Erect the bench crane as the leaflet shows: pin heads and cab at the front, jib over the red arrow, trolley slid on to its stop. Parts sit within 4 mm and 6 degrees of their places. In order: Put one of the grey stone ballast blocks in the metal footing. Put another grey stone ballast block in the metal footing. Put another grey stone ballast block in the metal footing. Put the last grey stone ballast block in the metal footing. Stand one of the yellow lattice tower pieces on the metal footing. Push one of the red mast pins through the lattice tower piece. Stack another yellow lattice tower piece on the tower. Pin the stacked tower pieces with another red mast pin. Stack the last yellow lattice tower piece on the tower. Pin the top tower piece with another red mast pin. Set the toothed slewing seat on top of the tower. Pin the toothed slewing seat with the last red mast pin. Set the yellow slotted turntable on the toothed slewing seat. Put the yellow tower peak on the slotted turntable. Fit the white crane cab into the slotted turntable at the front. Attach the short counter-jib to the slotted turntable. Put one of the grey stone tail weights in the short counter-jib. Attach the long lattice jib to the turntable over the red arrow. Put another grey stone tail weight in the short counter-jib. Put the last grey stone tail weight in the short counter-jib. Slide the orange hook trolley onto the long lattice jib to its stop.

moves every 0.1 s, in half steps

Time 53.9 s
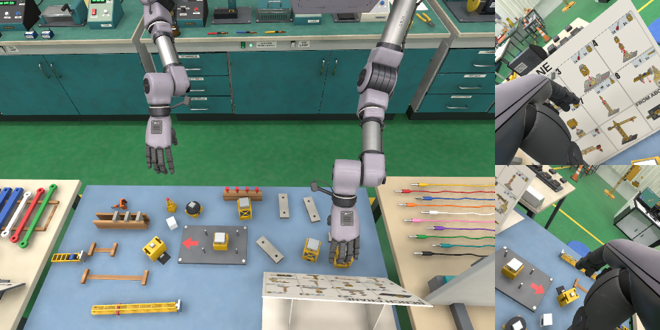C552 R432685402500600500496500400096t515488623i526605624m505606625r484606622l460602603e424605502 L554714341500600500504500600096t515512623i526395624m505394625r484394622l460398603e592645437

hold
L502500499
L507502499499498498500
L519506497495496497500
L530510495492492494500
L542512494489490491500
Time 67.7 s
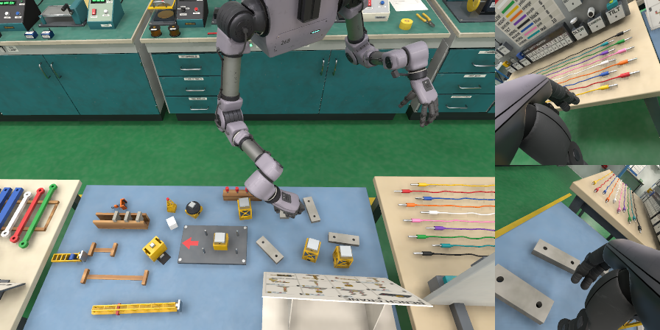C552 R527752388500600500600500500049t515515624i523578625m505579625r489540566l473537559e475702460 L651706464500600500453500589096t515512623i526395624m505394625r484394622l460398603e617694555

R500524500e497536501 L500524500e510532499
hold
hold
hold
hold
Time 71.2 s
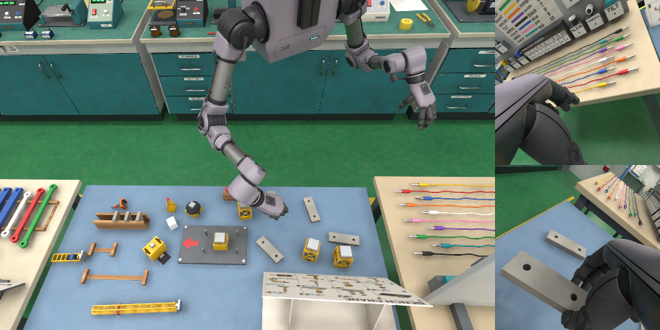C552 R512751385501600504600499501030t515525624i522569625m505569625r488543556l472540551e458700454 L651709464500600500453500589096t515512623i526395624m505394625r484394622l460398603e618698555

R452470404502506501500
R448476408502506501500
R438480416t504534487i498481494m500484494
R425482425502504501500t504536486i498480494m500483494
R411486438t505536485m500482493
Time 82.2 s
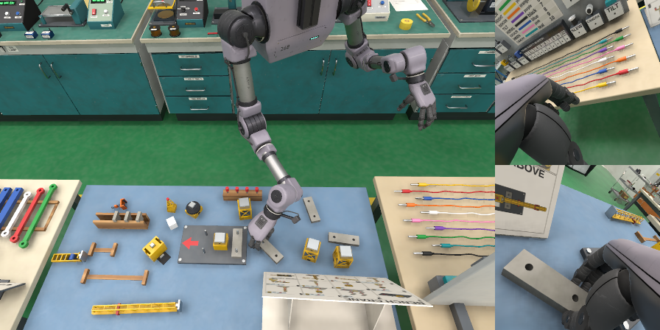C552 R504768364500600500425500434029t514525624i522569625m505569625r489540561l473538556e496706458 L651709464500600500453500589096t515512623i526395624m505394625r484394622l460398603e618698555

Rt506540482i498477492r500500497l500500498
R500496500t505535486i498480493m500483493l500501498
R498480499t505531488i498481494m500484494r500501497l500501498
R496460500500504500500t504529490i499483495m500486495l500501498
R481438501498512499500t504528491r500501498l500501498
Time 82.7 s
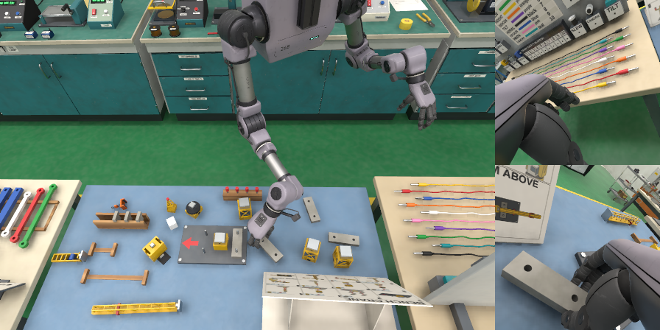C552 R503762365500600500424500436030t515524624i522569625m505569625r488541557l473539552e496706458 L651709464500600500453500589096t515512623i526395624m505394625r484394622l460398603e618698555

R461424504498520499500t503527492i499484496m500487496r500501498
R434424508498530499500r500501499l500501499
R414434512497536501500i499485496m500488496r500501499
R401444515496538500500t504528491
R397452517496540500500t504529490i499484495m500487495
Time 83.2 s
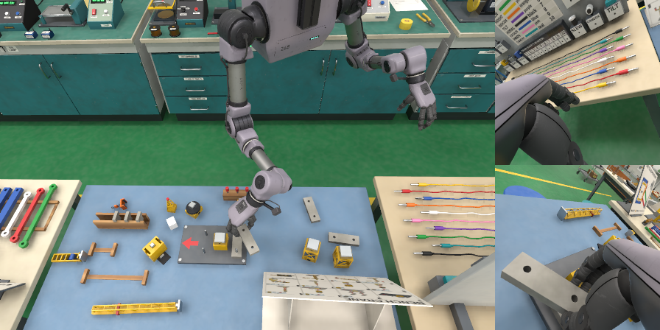C552 R484745367501600496409499459030t515524624i522569626m505569625r488543556l472540551e484706458 L651709464500600500454500589096t515512623i526395624m505394625r484394622l460398603e618698555

R393464517498540499500t504531489i499483495m500486495
R387478516498542499500t504533488i499482495
R381490517498542499500t504534487i498481494m500485494
R387504519498540499500
R412526516500534500500t504533488
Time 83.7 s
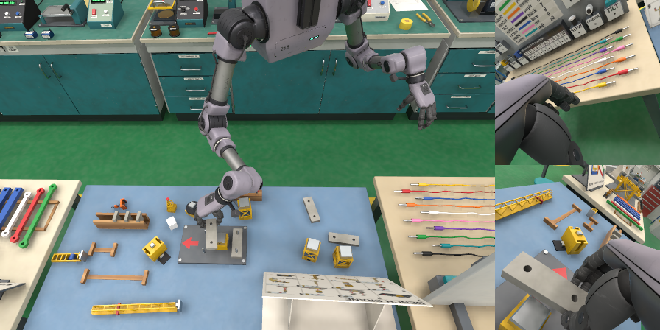C552 R455743372500600494400500494030t515524624i522569626m505569625r488543556l472540551e459701455 L650709464500600500454500589096t515512623i526395624m505394625r484394622l460398603e618698555

R442546510500528500500
R475548505500516500500t504532488i499482494
R490542501t504531489i499483495m500486495
R499522502t504530490m500487495
R500508500500500500500t504529490i499484495
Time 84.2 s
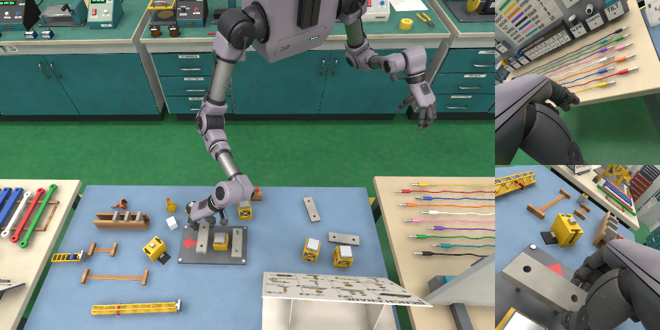C552 R450752373500600495400500504030t515524624i522569626m505569625r488543556l472540551e457700455 L651709464500600500453500589096t515512623i526395624m505394625r484394622l460398603e618698555

hold
hold
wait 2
R500500500498500499500
R499502502
R498504504496498500500
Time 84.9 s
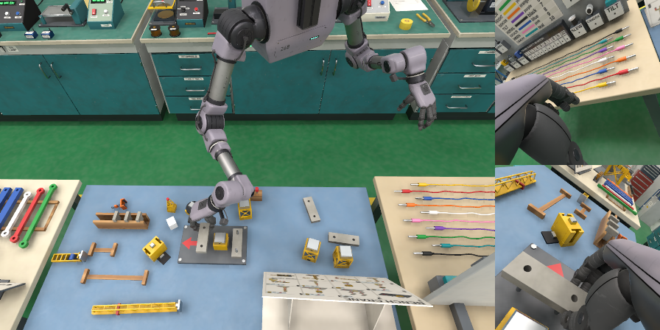C552 R450753373500600494400501504030t515524624i522569626m505569625r488543556l472540551e457700455 L651709464500600500453500589096t515512623i526395624m505394625r484394622l460398603e618698555

R500506504
R501504503497498501500
R500502500498498499500
R500504500
R500508500
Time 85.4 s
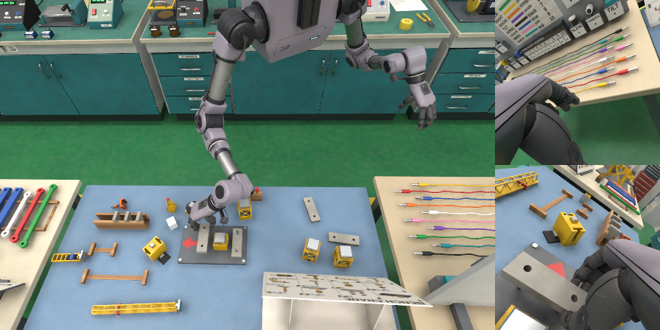C552 R450754374501600492400501502030t515524624i522569626m505569625r488543556l472540551e456700457 L651709464500600500453500589096t515512623i526395624m505394625r484394622l460398603e618698555

R500510500
R501510498
R500510500
R500510500
R500510500
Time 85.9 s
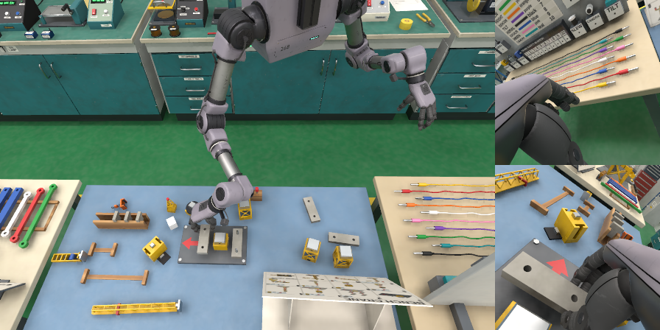C552 R450757374501600492400501502030t515524624i522569626m505569625r488543556l472540551e457701457 L651709464500600500453500589096t515512623i526395624m505394625r484394622l460398603e618698555

R500510500
R500510500
R500510500
R500510500
R500510500
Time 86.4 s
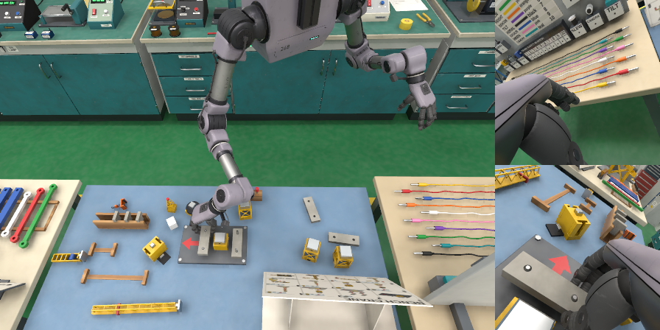C552 R450760374501600492400501502030t515524624i522569626m505569625r488543556l472540551e459701457 L651709464500600500453500589096t515512623i526395624m505394625r484394622l460398603e618698555

R500510500
R500512500
R500510500
R500510500
R500510500
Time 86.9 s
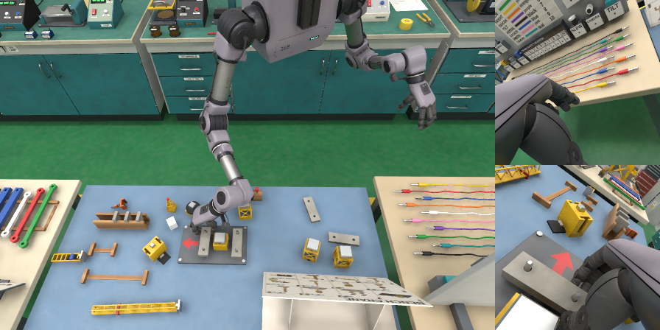C552 R450763374501600492400501502030t515524624i522569626m505569625r488543556l472540551e460702457 L651709464500600500453500589096t515512623i526395624m505394625r484394622l460398603e618698555

R500512500
R500510500
R500510500
R500508500
hold
R500498500t503533488i499482495m500487496
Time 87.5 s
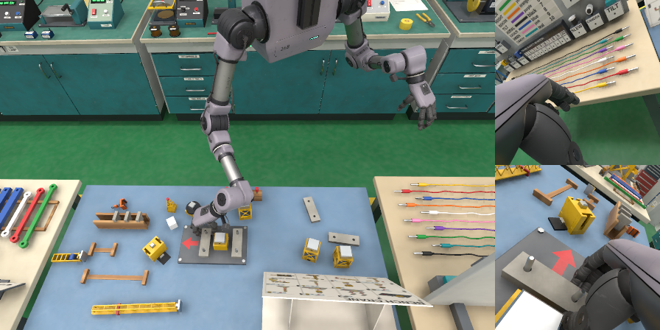C552 R450765374500600492400501502030t515523624i522568625m505568624r488543556l472540551e461702457 L651709464500600500454500589096t515512623i526395624m505394625r484394622l460398603e618698555

hold
R500500500
Ri499482494m500486495
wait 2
Rt502519495i499490497m500492497
R500498500t500502500i500499500m500499500
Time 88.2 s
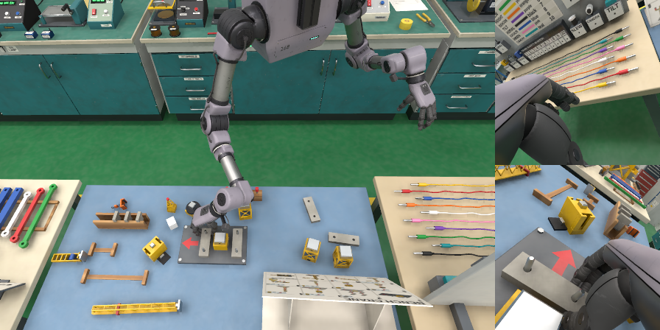C552 R450765374501600492400501502030t515523624i522569626m505569625r488543556l472540551e461702457 L651709464500600500453500589096t515512623i526395624m505394625r484394622l460398603e618698555

Rt500499500i500501500m500501500
hold
Rt500500499i500501500m500501500
R500496500i500501500m500501500
R500480500t500497500i500504500m500504500
R500462500500496500500t500493500i501507500m500508500r500498504l500499504
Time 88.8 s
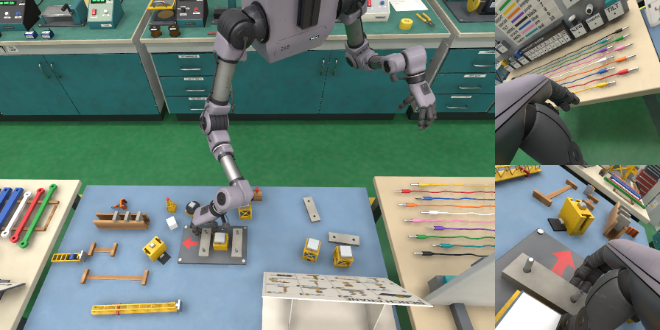C552 R450763374501600492400501502036t515521624i523572626m505572625r488543556l472540551e460702457 L651709464500600500453500589096t515512623i526395624m505394625r484394622l460398603e618698555

R502450501502486501500t500493500i501507499m500508500r500499505l501498505
R505448503501476503500t500496500m500505500r500500506l501498506
R511450501501468503500i500502500m500501500r500499506l500499504
R516456500501464503500l500500503
R525464500502460501500r500499503l500500502
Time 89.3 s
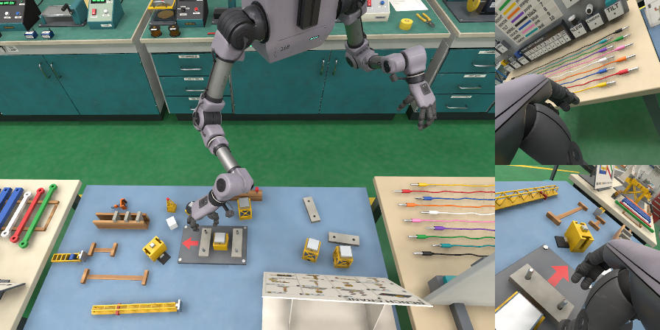C552 R452750374500600493402499480050t515514624i523579626m505579625r489540564l473538558e453700462 L651709464500600500454500589096t515512623i526395624m505394625r484394622l460398603e618698555

R534470500502460501500
R541476500502462501500r500500501
R545480497502462501500
R548484496502460501500
R547488498502462501500
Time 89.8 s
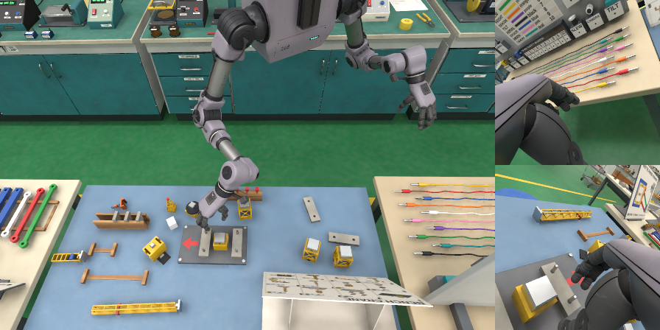C552 R463744374501600495415498448050t515514624i523579626m505579625r489540566l473538559e453701466 L651709464500600500453500589096t515512623i526395624m505394625r484394622l460398603e618698555

R548492499500462500500
R546494500501462498500
R546496500503460499500
R544498499503460499500
R546500500502462501500
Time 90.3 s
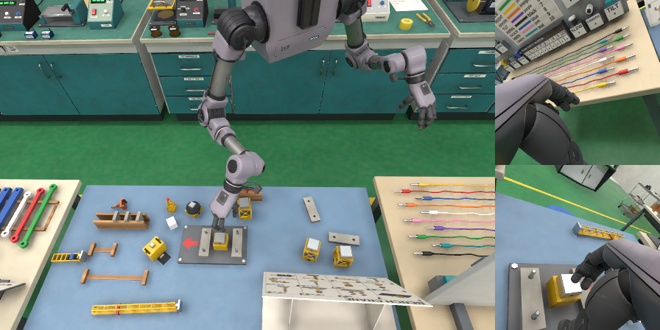C552 R475742373502600497438499422050t515514624i523579626m505579625r489540566l473538559e457703470 L651709464500600500453500589096t515512623i526395624m505394625r484394622l460398603e618699555

R545502502500460500500
R545504502501462498500
R545504502503460499500
R547504501502460501500
R549504502500462500500
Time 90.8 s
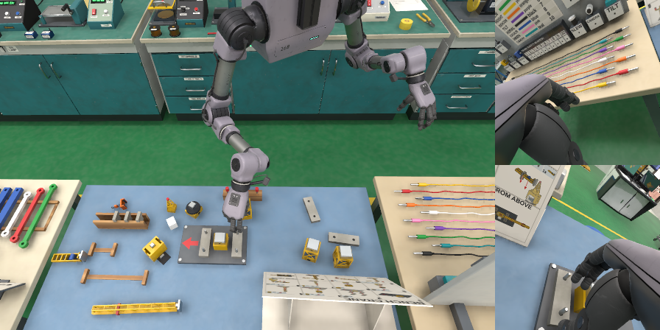C552 R487743374502600500469500405050t515514624i523579626m505579625r489540566l473538559e461705473 L651709464500600500453500589096t515512623i526395624m505394625r484394622l460398603e618699555

R548506503501462498500
R546506502501460498500
R546506502500460500500
R546506502500462500500
R549506506502462501500
